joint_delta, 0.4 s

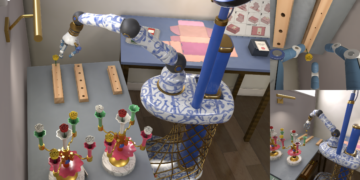R joints -9 47 -47 76 51 58 -50, 668 -164 221, 34 3 -94, 94 5 34, 51, tips 0 -33 147, 29 17 147, -29 17 146. Torso joints 582. Base. Camera 465 1489 1489, -10 -73 -68, -99 5 10

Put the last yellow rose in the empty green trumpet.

R631626519314549543509501i500500500m500500500
